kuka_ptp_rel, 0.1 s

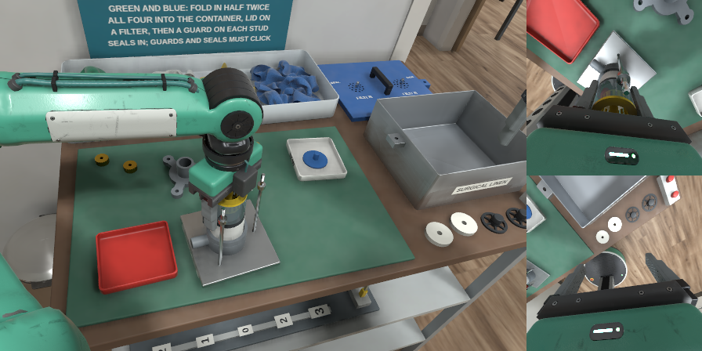R joints 107 44 -87 100 -75 102 -122, 571 -220 259, 0 0 -100, 0 -100 0, 110. L joints 98 58 -98 125 93 -86 -53, 463 246 98, 0 -1 -100, 87 -50 0, 57. Torso joints 589. Base. Camera 77 190 591, 70 1 -72, 13 -98 12

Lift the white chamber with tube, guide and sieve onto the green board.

L: PTP_REL {A1 0.95, A2 0.04, A3 0.90, A4 -0.03, A5 1.38, A6 -1.11, A7 -0.04}
L: GRIP(47.4)
